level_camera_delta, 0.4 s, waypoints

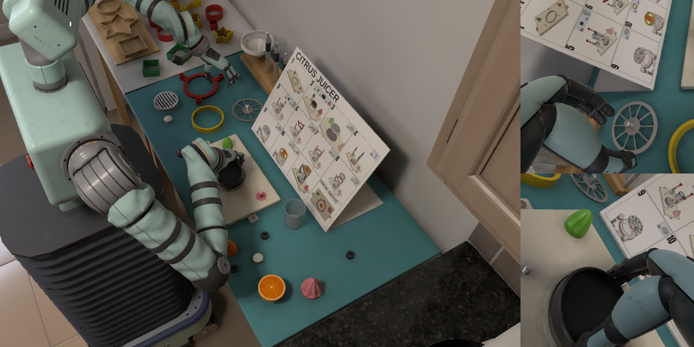R -101 1159 855, 0 100 1, 65 -1 76, 81, tips 13 -7 104, 18 87 105, 3 87 106. L -127 1068 1118, 0 100 0, -98 0 19, 43, tips 12 -12 105, 17 -67 105, 3 -67 105. Base. Camera 1999, -1 81 59, 100 1 0

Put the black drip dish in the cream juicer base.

R502505499504500501487t501519503i499487503m500494501 L500500500500500500501t501501500i500500500m500500500 B500500499
